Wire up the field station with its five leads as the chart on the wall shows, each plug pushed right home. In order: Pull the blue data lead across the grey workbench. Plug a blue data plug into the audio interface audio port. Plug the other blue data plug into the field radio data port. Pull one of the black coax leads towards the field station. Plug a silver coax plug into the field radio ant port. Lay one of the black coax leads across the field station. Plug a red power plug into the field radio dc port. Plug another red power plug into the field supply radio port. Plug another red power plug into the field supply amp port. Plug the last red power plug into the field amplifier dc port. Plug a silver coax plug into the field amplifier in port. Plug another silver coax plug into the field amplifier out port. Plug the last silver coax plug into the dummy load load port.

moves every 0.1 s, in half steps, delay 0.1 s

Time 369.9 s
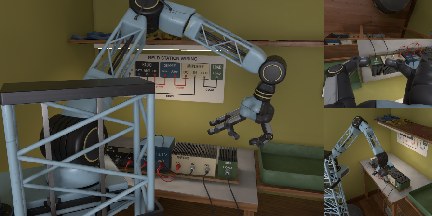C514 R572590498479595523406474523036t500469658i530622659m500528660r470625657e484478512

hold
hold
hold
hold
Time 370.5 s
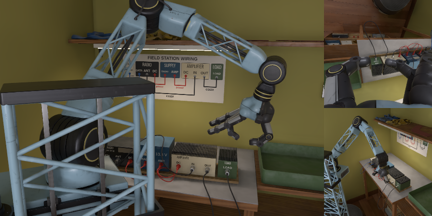C514 R572590498479595523406474523036t500469658i530622659m500528660r470625657e484478512

done
